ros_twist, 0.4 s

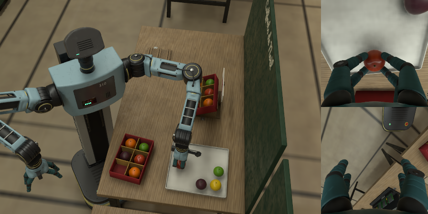R 387 -351 238, 0 0 -100, 0 100 0, 112, tips 19 -66 131, 19 66 131, -19 66 131, -19 -66 131. L 494 255 45, 0 0 -100, 71 -71 0, 26, tips 19 21 130, 19 -21 131, -19 -22 130, -19 22 131. Base. Camera 1198 -250 1581, -54 30 -79, 47 88 1

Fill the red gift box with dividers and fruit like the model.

right_twist: {linear: {x: 0.000, y: 0.000, z: 0.000}, angular: {x: 0.00, y: 0.00, z: 0.00}}
right_gripper: {position: 0.112}
right_thumb: {thumb_x: 0.000, thumb_y: 0.000, thumb_z: 0.000}
right_index: {index_x: 0.000, index_y: 0.000, index_z: 0.000}
right_middle: {middle_x: 0.000, middle_y: 0.000, middle_z: 0.000}
right_ring: {ring_x: 0.000, ring_y: 0.000, ring_z: 0.000}
left_twist: {linear: {x: -0.002, y: -0.002, z: 0.080}, angular: {x: 0.00, y: 0.00, z: 0.00}}
left_gripper: {position: 0.011}
left_thumb: {thumb_x: 0.000, thumb_y: 0.000, thumb_z: 0.000}
left_index: {index_x: 0.000, index_y: 0.000, index_z: 0.000}
left_middle: {middle_x: 0.000, middle_y: 0.000, middle_z: 0.000}
left_ring: {ring_x: 0.000, ring_y: 0.000, ring_z: 0.000}
cmd_vel: {linear: {x: 0.000, y: 0.000}, angular: {z: 0.000}}
